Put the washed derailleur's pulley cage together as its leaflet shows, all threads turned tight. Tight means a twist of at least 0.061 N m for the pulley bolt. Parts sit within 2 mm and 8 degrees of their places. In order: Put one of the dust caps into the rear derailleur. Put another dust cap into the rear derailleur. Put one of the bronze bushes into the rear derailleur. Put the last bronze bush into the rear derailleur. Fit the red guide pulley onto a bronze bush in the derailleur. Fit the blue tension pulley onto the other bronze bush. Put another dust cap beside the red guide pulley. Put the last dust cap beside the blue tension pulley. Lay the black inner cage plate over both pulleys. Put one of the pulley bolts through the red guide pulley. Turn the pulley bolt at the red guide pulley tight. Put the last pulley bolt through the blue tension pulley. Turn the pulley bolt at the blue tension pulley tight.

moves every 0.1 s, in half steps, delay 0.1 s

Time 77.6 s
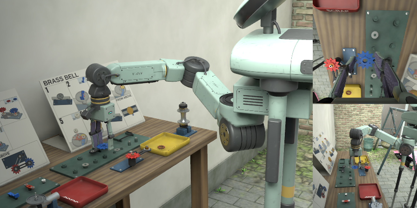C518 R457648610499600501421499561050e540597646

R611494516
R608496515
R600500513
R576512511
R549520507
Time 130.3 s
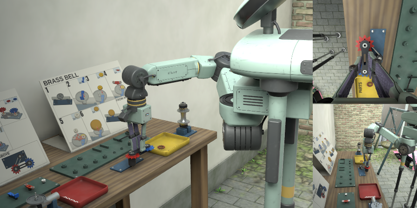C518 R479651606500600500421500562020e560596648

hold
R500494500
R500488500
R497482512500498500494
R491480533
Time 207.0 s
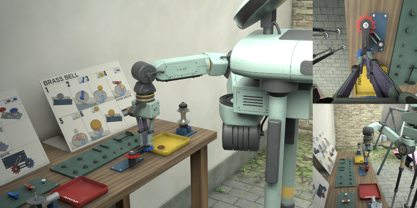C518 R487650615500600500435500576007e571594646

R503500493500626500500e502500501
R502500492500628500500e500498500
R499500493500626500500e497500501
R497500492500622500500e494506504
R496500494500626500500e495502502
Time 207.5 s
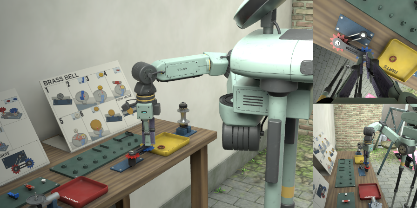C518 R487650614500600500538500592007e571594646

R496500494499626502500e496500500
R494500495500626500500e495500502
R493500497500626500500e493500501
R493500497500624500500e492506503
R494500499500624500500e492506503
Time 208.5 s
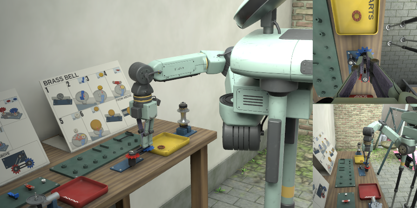C518 R484650613500600500573500432007e569591645

R500500500500504500500
hold
hold
R501500498500468500510
R503500497500434500508
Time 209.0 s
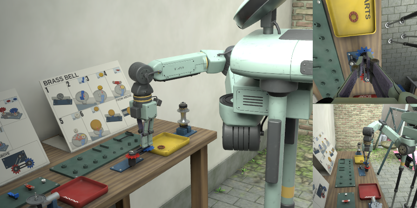C518 R485650613500600500577500436008e569591646

R505500498500404500500
R507500499500388500500e491556520
R507500499500380500500
R506500501500376500500e491546514
R505500503500374500500e499522506
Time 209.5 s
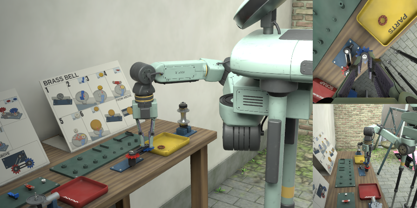C518 R486650613500600500596500528015e567604650

R505500503500376500500e507498499
R505500504500374500500e507498499
R504500506500376500500e508492497
R501500507500374500500e504506502
R501500507500376500500e504500500
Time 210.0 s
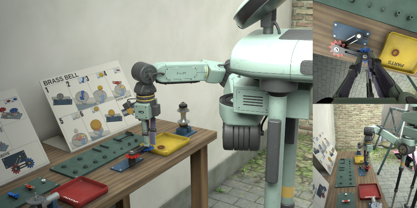C518 R487650614500600500518500598015e569604650

R499500506500376500500e502504501
R497500505500376500500e503496499
R496500505500374500500e497508503
R496500505500376500500e498498499
R494500504500372500500e498496499
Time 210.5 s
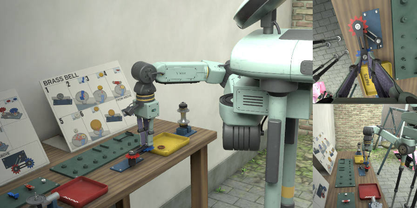C518 R486650615500600500420500561015e569604650

R494500504500376500500e494498499
R493500501500374500500e493500501
R494502499500376500500e493500501
R495500497500376500500e494496499
R495500497500374500500e491502500
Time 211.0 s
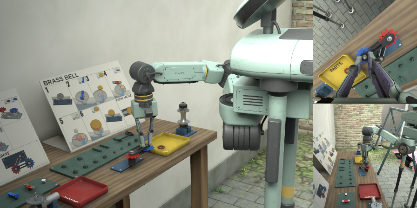C518 R485650615500600500410500457015e567604650

R495500496500374500500e491502500
R495500496500376500500e493502501
R496500494500396500500
R498500495500422500485
R501500498500480500500e496504500
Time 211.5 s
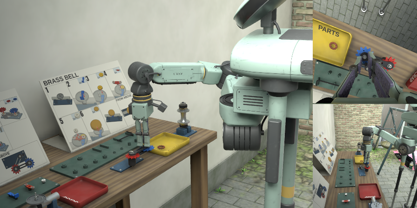C518 R484650614500600500484500401015e565607651

R501500503500542500500
R502500505500590500500
R503500503500614500500e518450484
R505500504500624500500
R505500503500626500500
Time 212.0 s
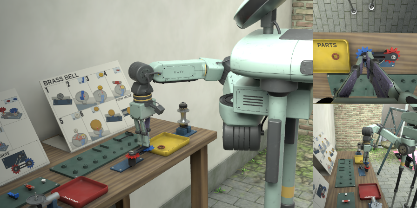C518 R485650615500600500423500436007e568598648

R506500501500626500500e513476491
R506498501500624500500e509490495
R507498499500626500500e507500499
R506498496500624500500e504502500
R506498496500624500500e505496498
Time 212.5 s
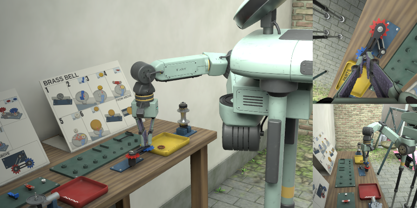C518 R486650616500600500409500540007e571594646

R505498494500626500500e504502502
R503498493500624500500e501506503
R502498492500624500500e499502502
R502498492500626500500e499504502
R499498493500626500500e501492498
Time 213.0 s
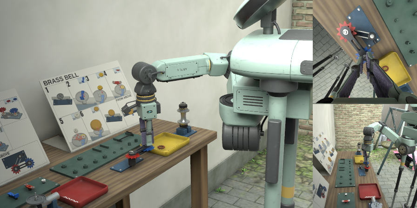C518 R487650614500600500496500600007e571594646

R497498492499624502500e497500501
R496498494500626500500e496496500
R494498493500626500500e493500501
R494498495500624500500e491510505
R493498497502624501500e493500501
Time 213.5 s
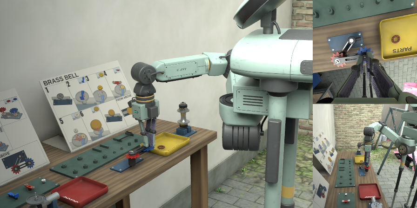C518 R486650613500600500592500538007e570594647

R492498498500624500500e493500501
R494498499500622500500e494498499
R493498501500620500500e494498499
R495498502500608500500
R497498503500584500500e501474489
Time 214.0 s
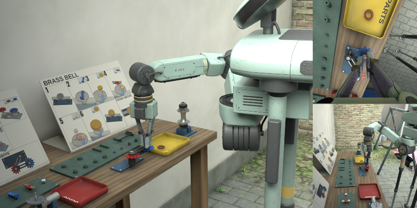C518 R485650613500600499582500442007e569593646

R497498501500550500500
hold
hold
R500498500500500500500
R500498500500496500510
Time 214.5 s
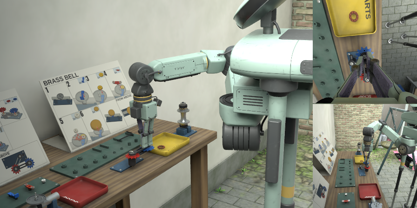C518 R484650613500600500572500431007e569590645

R501498498500470500508
R503498497500440500500
R505500498500408500500
R507500499500388500500
R507502499500380500500e489558519
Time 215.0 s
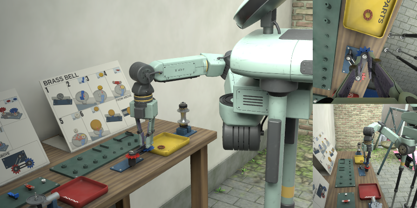C518 R485650613500600500598500482015e568597648

R506502501500378500500
R505500503500378500500e495526506
R505500503500378500500e504502500
R505500504500376500500e508492497
R504500506500378500500e504502500
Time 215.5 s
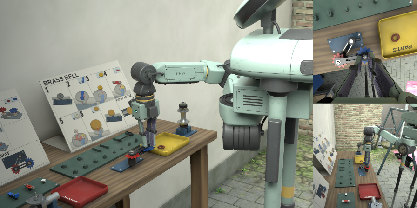C518 R487650613500600500562500578015e568604650

R503500508500378500500e504502500
R502500505500378500500e505496498
R499500506500378500500e504498500
R497500505500382500500e502500501
R497500505500396500500e502500501
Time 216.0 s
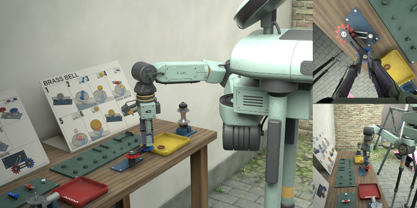C518 R487650615500600500461500592015e569604650

R498500504500422500485
R500500500500476500500
R501500498500532500500
R502500496500578500500
R503500495500600500500
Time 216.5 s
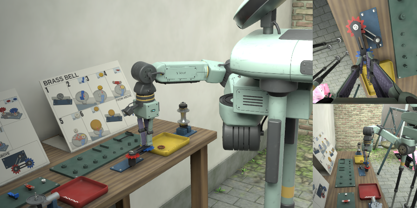C518 R487650615500600500456500590008e570601649

R503500495500592500500
R502500496500576500500
R502500496500554500500
R502500496500544500500e499494497
R502500496500540500500e496512505
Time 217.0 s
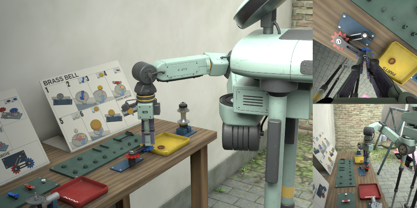C518 R487650614500600500517500599007e572594646

R502500496500538500500
R501500498500538500500
R499500497500538500500
R499500497499540497500e497488497
R499500497498538499500e495504502
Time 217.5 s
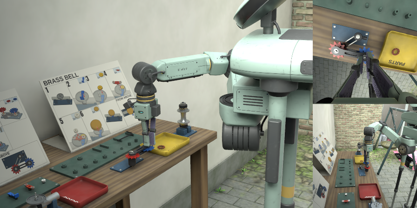C518 R487650613500600500553500585007e571592646

R499500497500538500500e494518508
R499500497500538500500
R499500497500538500500
R499500497500540500500e501488494
R499500497500540500500e497504501
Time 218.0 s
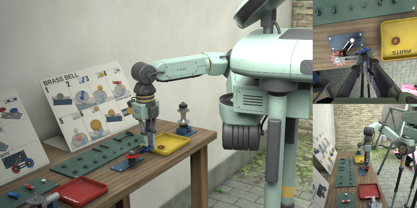C518 R487650613500600500577500564007e571593646

R499500497500536500500e494518508
R499500497500528500500
R499500497500520500500
R499500497500514500500
R501500498498512499500
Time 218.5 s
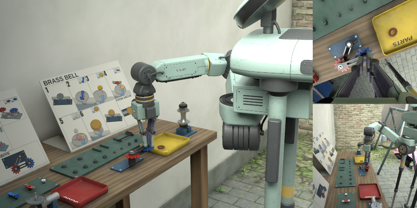C518 R486650613500600501589500545007e570594647

R501500498498512499500
R499500497500512500500
R499500497500512500500
R499500497500512500500
R501500498498512499500
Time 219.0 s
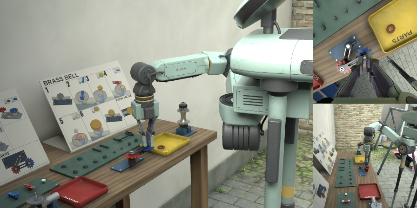C518 R486650613500600500594500534007e570592646

R501500498500512500500e499506502
R501500498500512500500
R499500497500514500500e495514506
R498500499498524499500e494520508
R498500499498532499500
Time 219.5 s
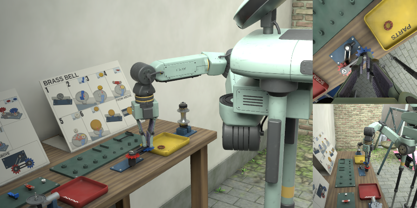C518 R486650613500600500598500520007e569594647

R498500499500536500500
R498500499502540501500e502488496
R498500499500540500500e498504504
R497500501500538500500e494518508
R500500500500498500500e500500500
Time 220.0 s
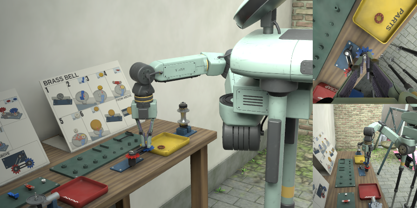C518 R485650612500600500599500487006e569594647

hold
hold
hold
hold
R500500500500514500500
R499500502500526500500e499504502
